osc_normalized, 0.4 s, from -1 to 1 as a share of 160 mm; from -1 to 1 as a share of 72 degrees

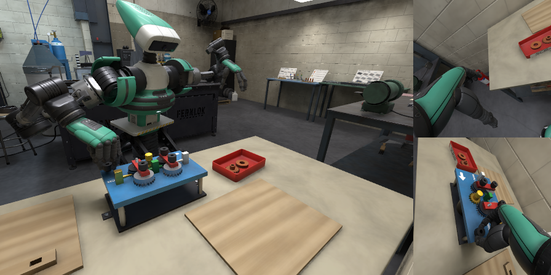R 345 -444 108, 0 0 -100, 88 47 0, 8, tips 14 30 124, 16 62 125, 6 44 65, -10 41 57, -21 40 52. L 379 228 252, 1 0 -100, -100 0 -1, 96, tips 15 12 123, 21 -106 124, 4 -106 125, -13 -107 122, -28 -104 102. Base. Camera 822 -707 383, -49 79 -36, 84 54 3

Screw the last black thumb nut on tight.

[0.000, 0.000, 0.178, 0.000, 0.000, 0.000, 1.00, 0.000, 0.000, 0.000, 0.000, 0.000, 0.000, 0.000, 0.006, -0.010, -0.007, 0.012, -0.008, 0.000, 0.000, 0.000, 0.000, 0.000, 0.000, 0.000, 0.000, 0.000, -1.00, 0.000, 0.000, 0.000, 0.000, 0.000, 0.000, 0.000, 0.000, 0.000, 0.000, 0.000, 0.000, 0.000, 0.000, 0.000, 0.000, 0.000, 0.000]
